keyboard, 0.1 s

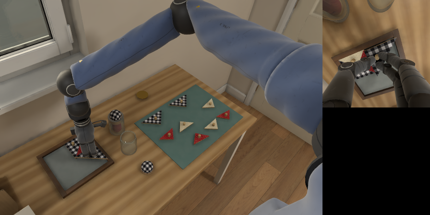R -252 871 567, 0 100 -1, 29 -1 -96, 2, tips 0 -13 176, 15 15 178, -15 9 177. Camera 1691, 4 72 69, 100 -6 0

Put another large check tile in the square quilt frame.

> a1 f2 w1 x2
